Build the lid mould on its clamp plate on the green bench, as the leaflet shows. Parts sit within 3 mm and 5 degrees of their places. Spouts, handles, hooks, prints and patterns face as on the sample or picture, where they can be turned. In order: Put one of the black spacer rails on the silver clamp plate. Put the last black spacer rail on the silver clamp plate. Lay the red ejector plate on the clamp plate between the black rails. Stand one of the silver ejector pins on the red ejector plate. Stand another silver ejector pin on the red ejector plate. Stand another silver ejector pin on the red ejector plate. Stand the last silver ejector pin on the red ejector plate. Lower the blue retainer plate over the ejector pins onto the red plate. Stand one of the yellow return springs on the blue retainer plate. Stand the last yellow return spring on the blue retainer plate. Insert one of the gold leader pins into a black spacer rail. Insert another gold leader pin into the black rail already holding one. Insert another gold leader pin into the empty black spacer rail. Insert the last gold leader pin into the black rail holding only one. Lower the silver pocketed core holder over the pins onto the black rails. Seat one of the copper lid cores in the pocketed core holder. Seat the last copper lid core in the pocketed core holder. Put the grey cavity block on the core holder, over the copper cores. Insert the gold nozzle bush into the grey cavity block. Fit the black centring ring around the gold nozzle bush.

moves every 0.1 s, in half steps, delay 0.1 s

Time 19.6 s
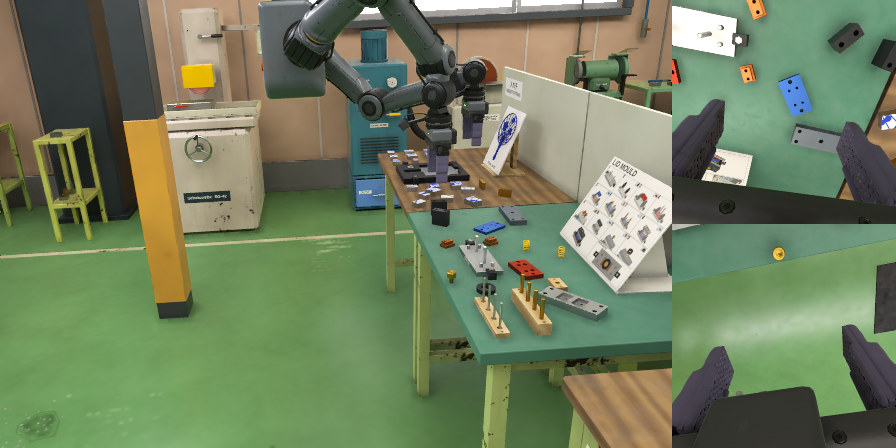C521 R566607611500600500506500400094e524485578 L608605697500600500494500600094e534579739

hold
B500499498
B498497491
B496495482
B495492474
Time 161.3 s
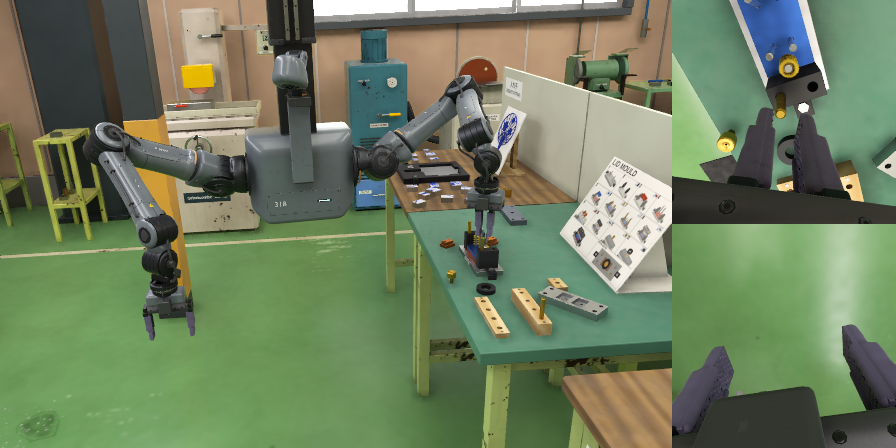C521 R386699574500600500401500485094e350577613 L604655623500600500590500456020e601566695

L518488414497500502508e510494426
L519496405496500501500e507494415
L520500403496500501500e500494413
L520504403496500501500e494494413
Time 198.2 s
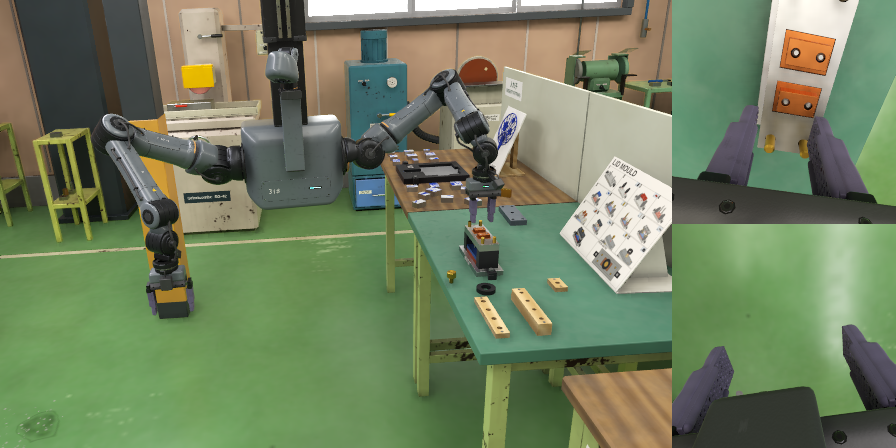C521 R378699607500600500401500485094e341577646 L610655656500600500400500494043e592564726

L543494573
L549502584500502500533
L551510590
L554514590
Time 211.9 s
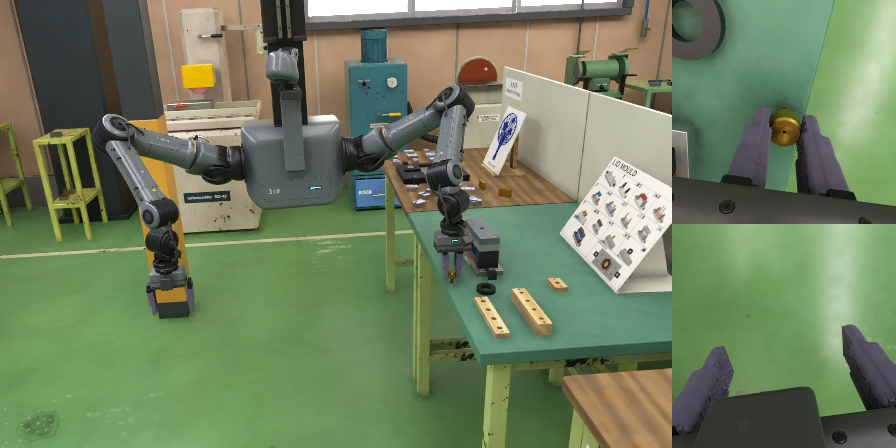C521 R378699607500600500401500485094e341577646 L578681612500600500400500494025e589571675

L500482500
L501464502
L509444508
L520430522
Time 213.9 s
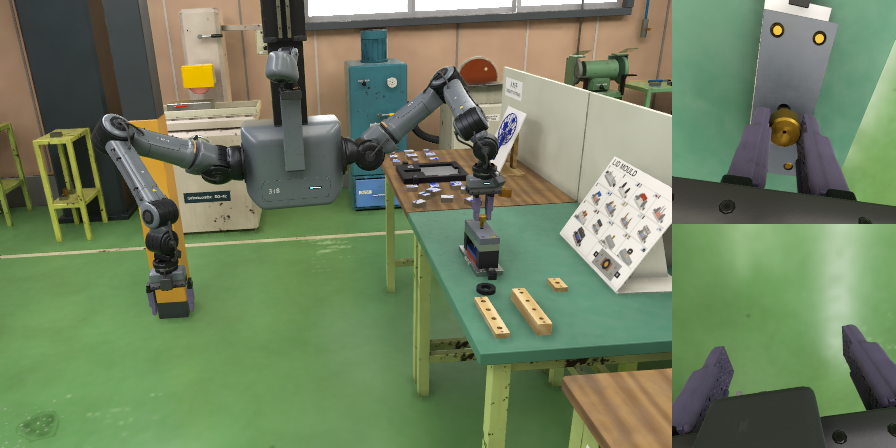C521 R378699607500600500401500485094e341577646 L606652644500600500400500494025e591562716

L503508500
L501512502
L500512500
L498516501
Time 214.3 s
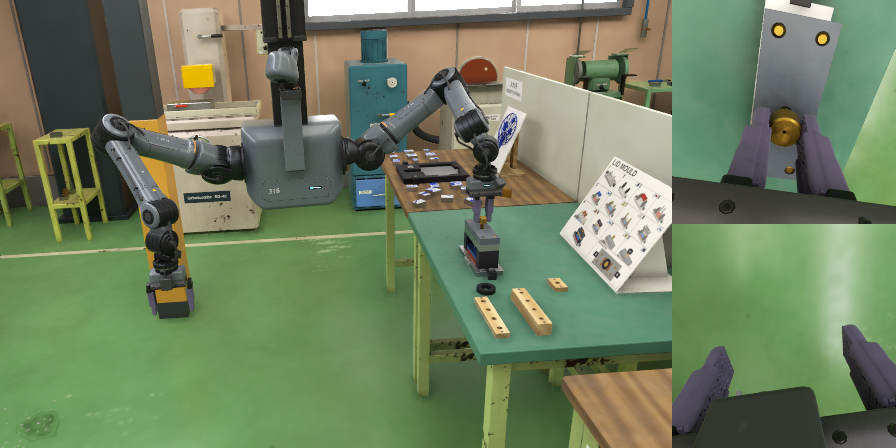C521 R378699607500600500401500485094e341577646 L606654644500600500400500494025e592563715

L498522501
L498524501
L498526501
L498522501
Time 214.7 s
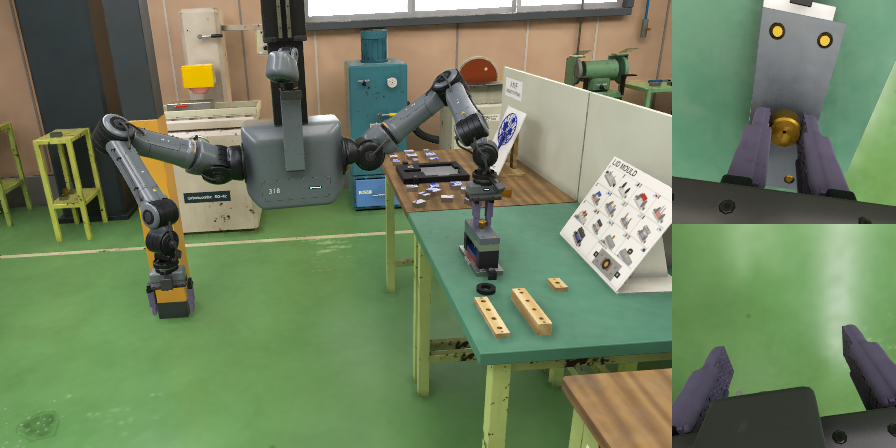C521 R378699607500600500401500485094e341577646 L606658644500600500400500494025e594565715

L498518501
hold
hold
L498506501
L500502500500500500511
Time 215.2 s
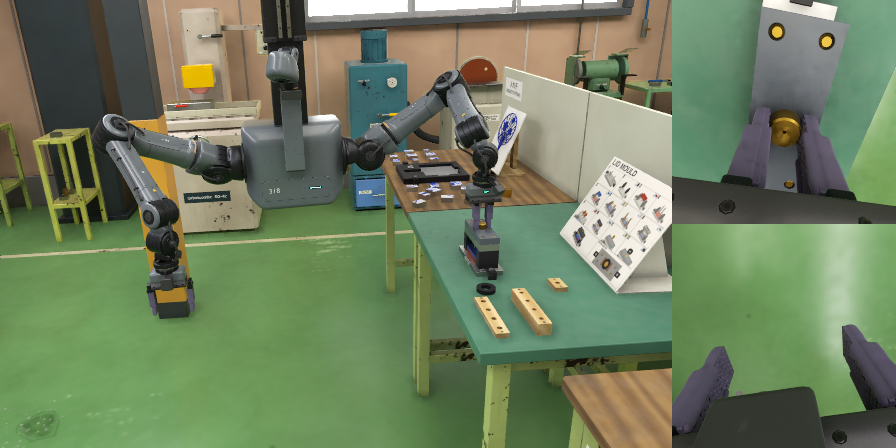C521 R378699607500600500401500485094e341577646 L606658644500600500400500494025e594565715

L500500500
hold
hold
L502496499
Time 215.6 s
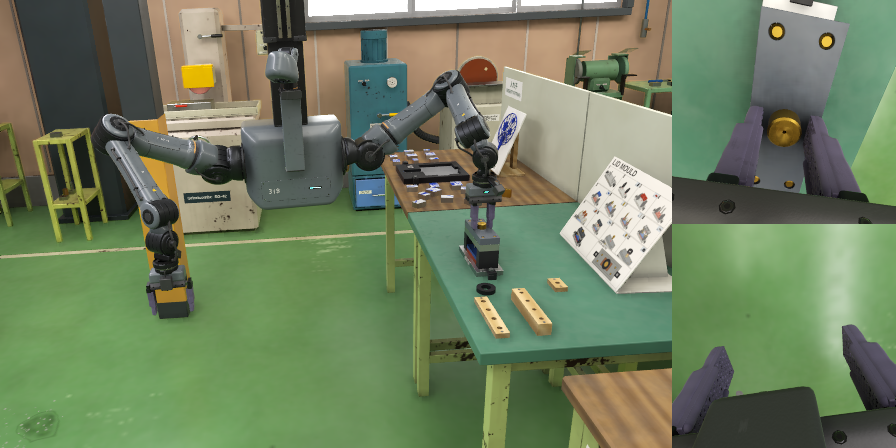C521 R378699607500600500401500485094e341577646 L606658644500600500400500494036e594565715

L500484497
L499470493
L498464481
L495470465
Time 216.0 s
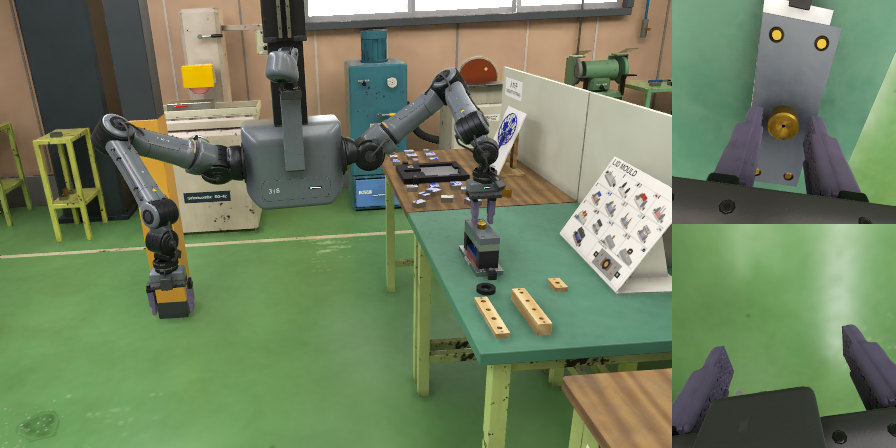C521 R378699607500600500401500485094e341577646 L606652641500600500400500494036e592562714

L492482448
L490494433500500500534
L489508425
L487520423
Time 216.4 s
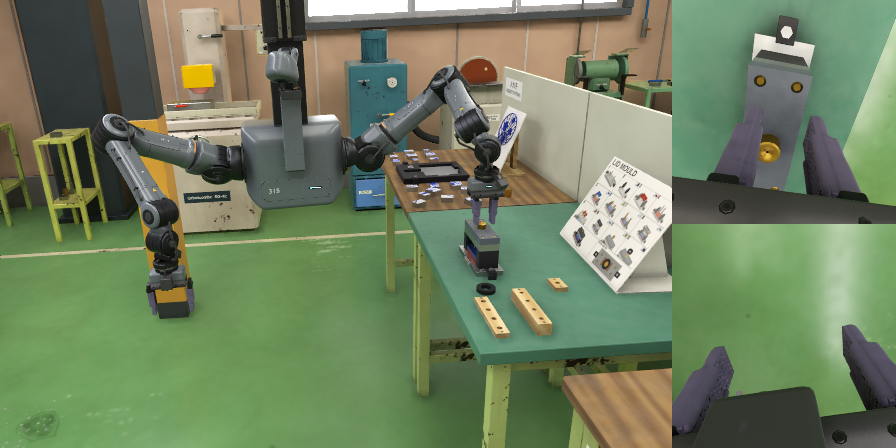C521 R378699607500600500401500485094e341577646 L604651629500600500400500494036e590560700

L487536423
L490548423
L490560423
L489566425
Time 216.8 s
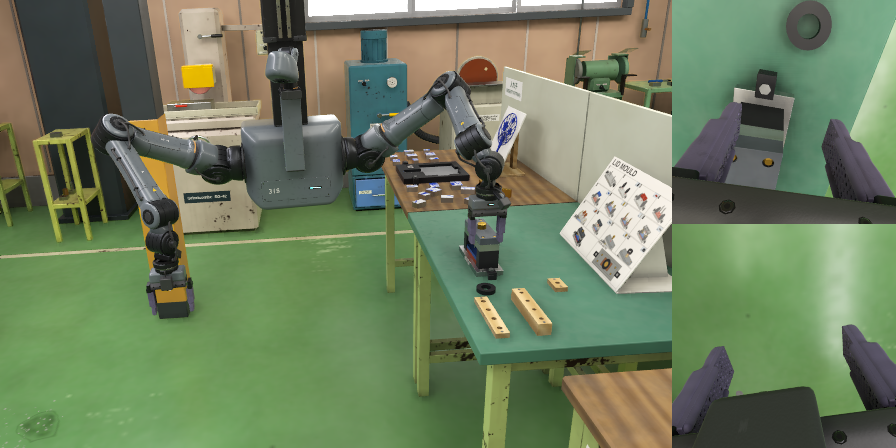C521 R378699607500600500401500485094e342577646 L602661612500600501400500494070e588564682

L489568432e497546428
L492566442e501552440
L496554460e501542456
L499538476
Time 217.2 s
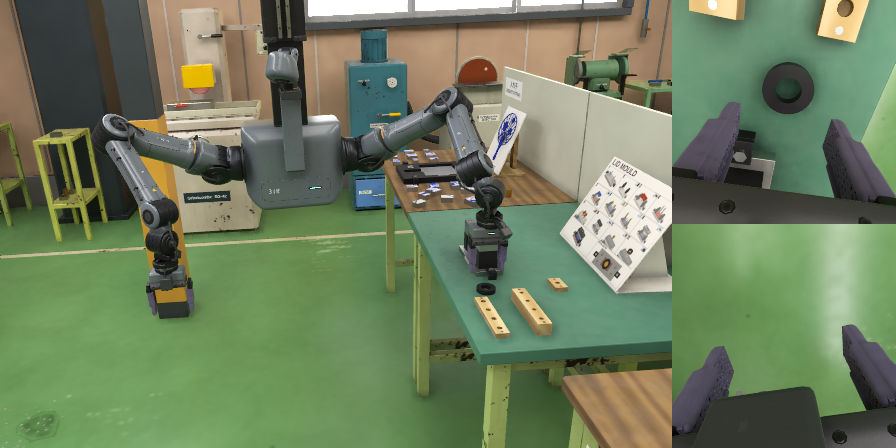C521 R378699607500600500401500485094e341577646 L600675599500600501400500494070e587574668

L500520487
hold
L500500500
hold
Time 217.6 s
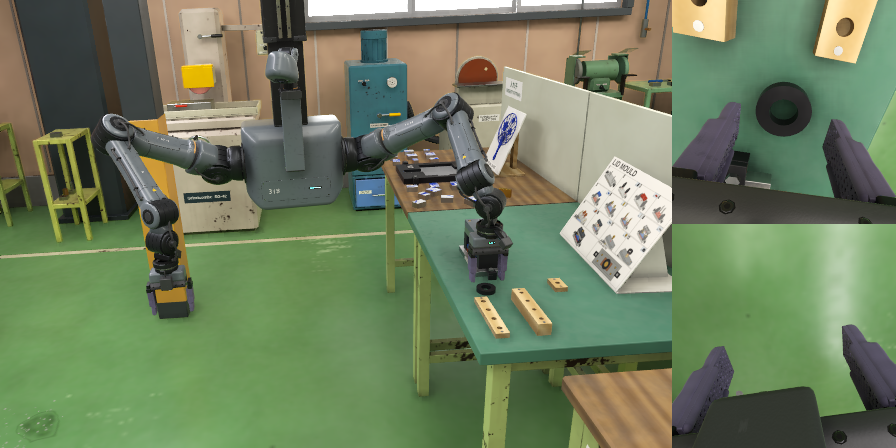C521 R378699607500600500401500485094e341577646 L600678598500600500400500494070e586576666

L500502500
L500510500
L501522502
L501532502
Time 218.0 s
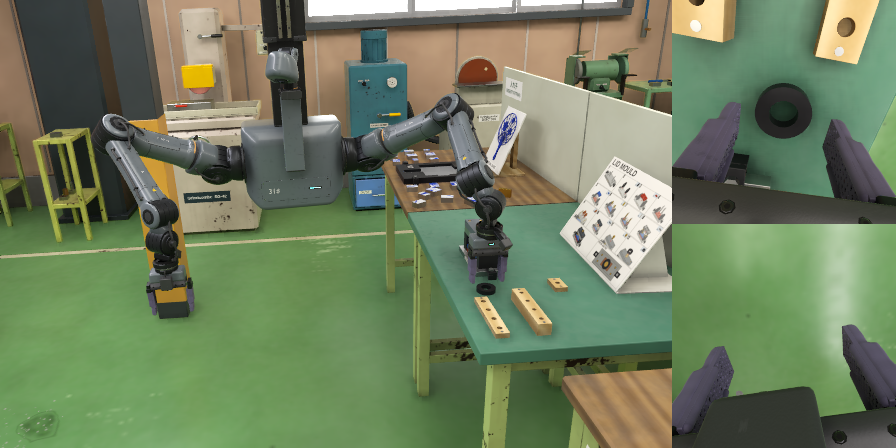C521 R378699607500600500401500485094e341577646 L600680598500600500400500494070e587577666

L500536500
L500526500
L500516500
hold
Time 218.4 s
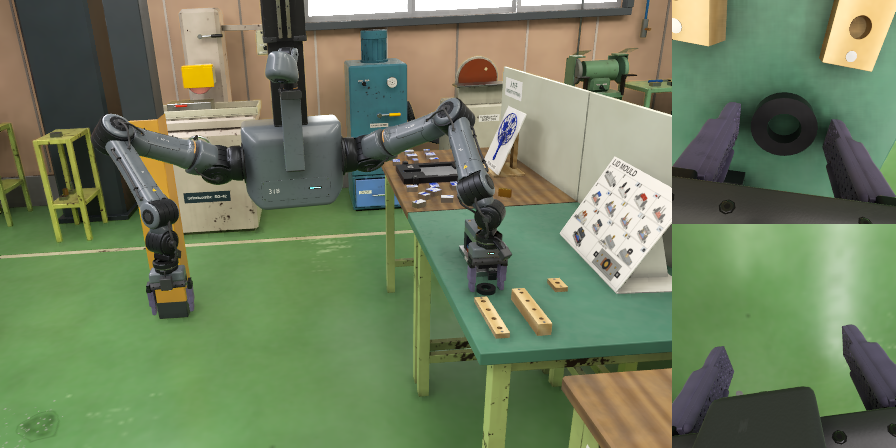C521 R378699607500600500401500485094e341577646 L600686598500600500400500494070e587580664

hold
L500498500500500500460
L500500500500500500460
L500500500500500500460
hold
